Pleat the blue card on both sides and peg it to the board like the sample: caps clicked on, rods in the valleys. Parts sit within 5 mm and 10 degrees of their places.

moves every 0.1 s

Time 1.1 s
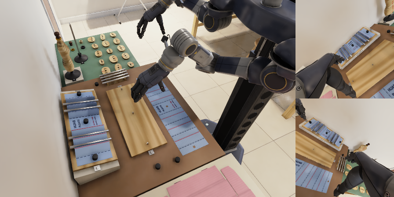C549 R505620458500600500404500474096t515488623i521606624m504606625r487607622l472604602e549604532 L499636375500600500596500526096t515512623i521394624m504394625r487393622l472396602e567634419

R501499499 L501499499
hold
L500498498500499501500
L499494495501499503500e496502496
L498490492501498505500e493502493
L496487490502497506500e491502491
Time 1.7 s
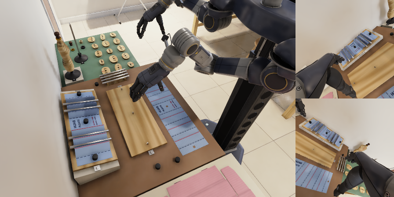C549 R505620458500600500404500474096t515488623i521606624m504606625r487607622l472604602e548604532 L498633372495600501596505529096t515512623i521394624m504394625r487393622l472396602e566635417

L495483488502497508500e489503488
L495479485502496509500e486504484
L495476483502496511500e485504482
L495473482502496512500e484504479
L496470481502496513500e483505475
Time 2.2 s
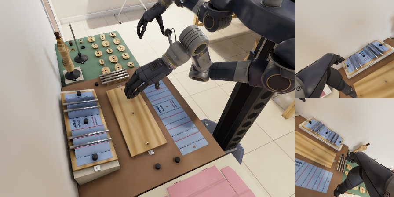C549 R505620458500600500404500474096t515488623i521606624m504606625r487607622l472604602e549604532 L493620364475597504591522536096t515512623i521394624m504394625r487393622l472396602e558636408

L497468481501496514500e483506472
L499467482500497514500e483506469
L501466483500498514500e483506465
L503467484499499514500e485506462
L505469486498499514500e488507459
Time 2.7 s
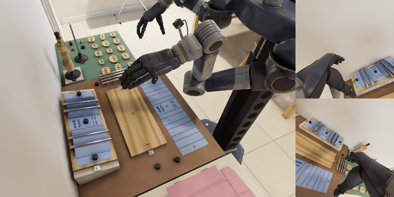C549 R505620458500600500404500474096t515488623i521606624m504606625r487607622l472604602e549605532 L492601355450587501580545540096t515512623i521394624m504394625r487393622l472396602e549639390

L508472488497499512500e490507456
L509477489496500510500e493507454
L510482490495500508500e496506452
L510489491494500506500e500506451
L510496493494500503500e504507450
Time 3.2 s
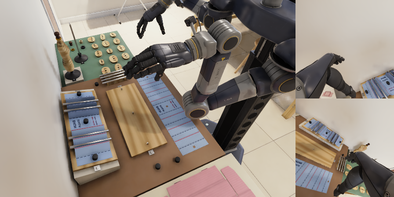C549 R505620458500600500404500474096t515488623i521606624m504606625r487607622l472604602e549605532 L496591349438578492571561535096t515512623i521394624m504394625r487393622l472396602e545643364

L510502494494500501500e509505449
L510506495494501500500e513504449
L508508495494503499500e516503450
L506505495495505500500e519499451
L505502496495507501500e521496452
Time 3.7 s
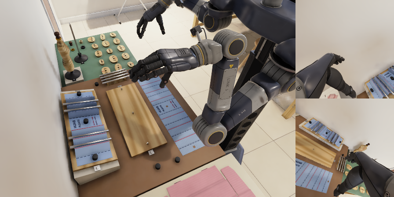C549 R505620458500600500404500474096t515488623i521606624m504606625r487607622l472604602e549605532 L500594347437576486573565524096t515512623i521394624m504394625r487393622l472396602e552644336

L505502496496508501500e525494454
L505506497497508499500e528493457
L507511498499508497500e531492460
R502500500 L509516498501508495500e534493462
L511521497502508493500e537493466
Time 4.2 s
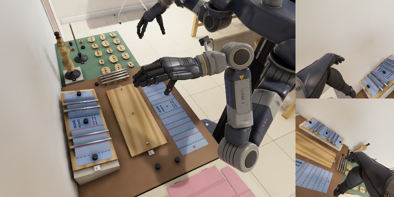C549 R505620458500600500404500474096t515488623i521606624m504606625r487607622l472604602e549605532 L503600346440579493579561510096t515512623i521394624m504394625r487393622l472396602e568640312

L513524497504507492500e540493470
L516526497506505491500e540493475
L517528497507504489500e540493478
L518528497508503489500e540492482
L520527497510502489500e539493486
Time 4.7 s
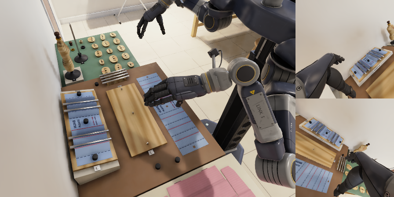C549 R505620458500600500404500474096t515488623i521606624m504606625r487607622l472604602e549605532 L512616345456589508590543510096t515512623i521394624m504394625r487393622l472396602e591636298

L521526497511501489500e538494489
L521524498511500489500e536493491
L520521499511499490500e534493494
L519518499511498491500e531494497
L519516500511498492500e528495499
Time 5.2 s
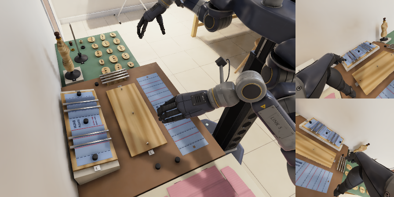C549 R505620458500600500404500474096t515488623i521606624m504606625r487607622l472604602e549605532 L523629344473592527596522519096t515512623i521394624m504394625r487393622l472396602e611633294

L517514500510498492500e525495499
L515511500510498493500e522495500
L513509501508498495500e519496501
L511507501507498496500e515497502
L508504501506498496500e512497500
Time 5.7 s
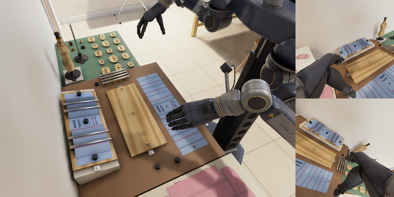C549 R505620458500600500404500474096t515488623i521606624m504606625r487607622l472604602e549605532 L531634345482589542597508525096t515512623i521394624m504394625r487393622l472396602e623631294

L506503501504498497500e507498500
L504502500502499499500e504499501
hold
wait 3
L502499501
hold
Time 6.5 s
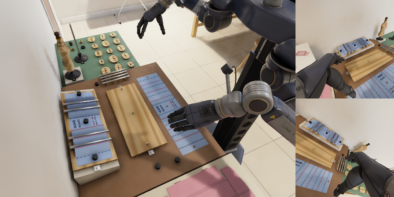C549 R505620458500600500404500474096t515488623i521606624m504606625r487607622l472604602e549605532 L532635345483588544596505526096t515512623i521394624m504394625r487393622l472396602e626631295

hold
hold
R501501500 L501501500
R501507500e500507500 L501507500e499507500
R501515500e500516500 L501515500e499516500
R501521501e500521500 L501521501e499521500
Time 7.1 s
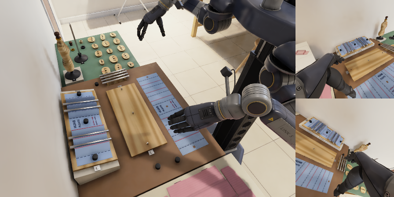C549 R505624457500600500404500474096t515488623i521606624m504606625r487607622l472604602e549608532 L532639345483588544596505526096t515512623i521394624m504394625r487393622l472396602e626634295

R501522501e500522500 L501522500e499522500
R501519500e499520499 L501518500e499520499
R501511500e498513499 L501511500e498512499
hold
hold
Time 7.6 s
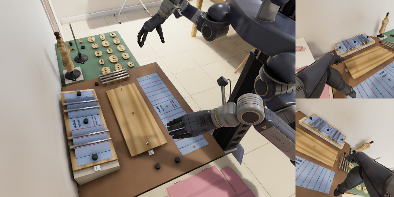C549 R505632458500600500404500474096t515488623i521606624m504606625r487607622l472604602e549617532 L532647345483588544596505526096t515512623i521394624m504394625r487393622l472396602e626643295

hold
hold
hold
R501500500 B497496501
B491488504
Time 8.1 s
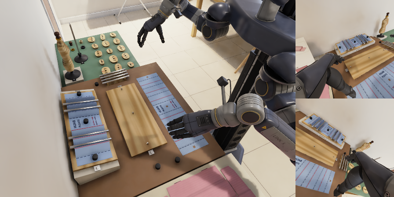C549 R505632458500600500404500473096t515488623i521606624m504606625r487607622l472604602e549617533 L532647346483588544596505527096t515512623i521394624m504394625r487393622l472396602e626643295

B484479507
B478470510
B472461512
L501499503 B468455514
B465452515
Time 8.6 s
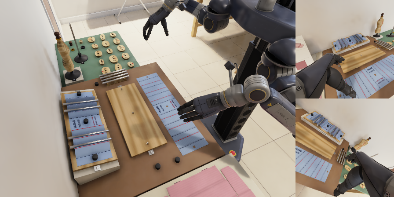C549 R512632477500600500405500469096t515488623i521606624m504606625r487607622l472604602e552617551 L545647366481588543595506531096t515512623i521394624m504394625r487393622l472396602e639642317

B464450516
B463449517
B464450516
B467454515
B471459513
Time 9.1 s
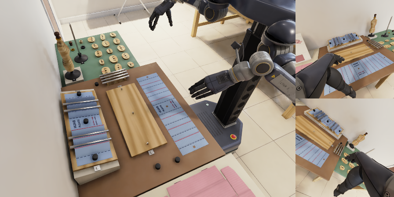C549 R520632503500600500407500463096t515488623i521606624m504606625r487607622l472604602e555617579 L560647394478588542593506537096t515512623i521394624m504394625r487393622l472396602e657643350

B475466511
B481474508
B487483505
B494492503
hold
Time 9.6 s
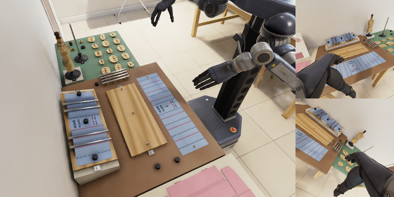C549 R523632513500600500408500461096t515488623i521606624m504606625r487607622l472604602e556617592 L565647405477588541592506539096t515512623i521394624m504394625r487393622l472396602e664643367

hold
hold
hold
hold
R500508486t500506501i500494501m500493500r500493500l500495503 Lt500494501i500506501m500507500r500507500l500505503
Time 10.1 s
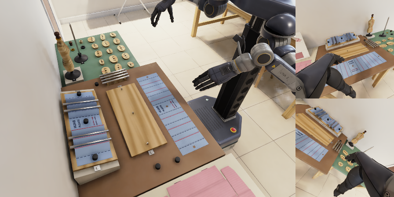C549 R523632511500600500408500461096t515488623i521605624m504606625r487606622l472604602e556617592 L565647404477588541592506539096t515512623i521395624m504394625r487393622l472396602e664643366

R497516468500500499500t500512501i500488501m500488500r500488500l500491505 Lt500489501i500512501m500512500r500512500l500509505
R495521457501500498500t500512501i500487501m500488500r500488500l500491504 L500500498t500488501i500513501m500512500r500512500l500509504
R495523454t500512500i500489500m500488500r500488500l501490504 Lt500487500i500512500m500512500r500512500l501510504
R496523453501500499500t500512500i500489500m500488500r500488500l501492503e467493462 Lt500488500i500511500m500512500r500512500l501508503
R497523454t500512500i500489500m500488500r500488500l500486502e470495458 L502498501t500488500i500511500m500512500r500512500l500513502
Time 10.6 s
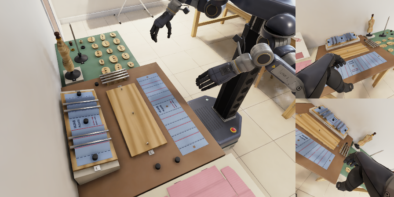C549 R520645487503600502408504461063t515508624i521585626m504586625r488586622l473589609e539613575 L565647404477588541592505539063t515492624i521415626m504414625r488414622l473411609e664643366

R496523454500500499500t500512500i500489500m500488500r500488500l500486501e473500457 Lt500488500i500511500m500512500r500512500l500514501
R496524453t500511500i500488500m500488500r500488500e477502457 L502499500t500489500i500512500m500512500r500512500
R495524453500500499500t500510500i500488500m500488500r500488500l500491499 Lt500490500i500512500m500512500r500512500l500509499
R495523454500500499500t500509500i500494500m500490500r500495500l500491500 L501499500t500491500m500511500r500511500l500510500
R496523454500500499500t500508500i500494500m500495500r500495500l500496500 Lt500491500i500506500m500505500r500505500l500504500
